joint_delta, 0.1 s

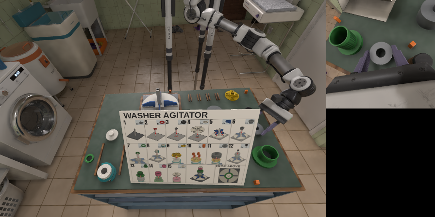R joints -60 75 81 58 66 71 71, 881 208 46, 36 -61 -71, -86 -51 0, 57. Torso joints 680. Base. Camera 1216 -167 627, -62 -5 -78, 0 100 -7

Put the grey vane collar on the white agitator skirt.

R498503499505500500495490
